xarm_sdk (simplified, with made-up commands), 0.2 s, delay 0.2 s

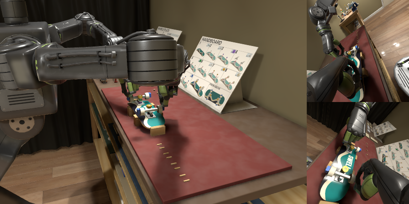R 452 -68 81, -1 0 -100, 21 98 0, 0, tips 17 40 106, 20 50 107, 6 45 66, -10 42 58, -21 41 53. L 357 76 79, 0 -1 -100, -29 96 -1, 0, tips 17 -40 105, 21 -50 106, 7 -45 63, -10 -43 56, -22 -42 51. Base. Camera 136 -851 425, 31 88 -36, 94 -34 -1
right.set_servo_cartesian([452.4, -68.0, 81.0, 180.0, -0.3, 167.7])
right.set_gripper_position(0)
right.move_thumb(17.4, 39.8, 105.9)
right.move_index(20.0, 50.3, 107.0)
right.move_middle(6.4, 44.7, 65.8)
right.move_ring(-10.3, 42.1, 58.3)
right.move_little(-21.4, 41.0, 53.1)
left.set_servo_cartesian([357.3, 75.8, 79.5, -179.7, -0.4, -163.3])
left.set_gripper_position(0)
left.move_thumb(17.5, -39.7, 104.9)
left.move_index(20.6, -49.6, 106.0)
left.move_middle(6.5, -44.8, 63.1)
left.move_ring(-10.5, -43.1, 55.8)
left.move_little(-21.9, -42.0, 50.7)
base.move(0.0, 0.0, 0.0)

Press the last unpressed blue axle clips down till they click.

right.set_servo_cartesian([453.4, -67.9, 84.3, 180.0, -0.5, 168.2])
right.set_gripper_position(1)
right.move_thumb(18.5, 44.3, 103.8)
right.move_index(20.0, 46.3, 104.9)
right.move_middle(6.5, 44.6, 63.4)
right.move_ring(-10.3, 42.5, 56.7)
right.move_little(-21.4, 41.0, 52.1)
left.set_servo_cartesian([358.1, 76.8, 85.6, -180.0, -0.3, -166.8])
left.move_thumb(17.9, -45.6, 103.0)
left.move_index(20.7, -44.8, 104.2)
left.move_middle(6.6, -44.8, 63.0)
left.move_ring(-10.7, -43.4, 55.4)
left.move_little(-21.4, -41.9, 50.7)
base.move(0.1, 0.0, 0.0)
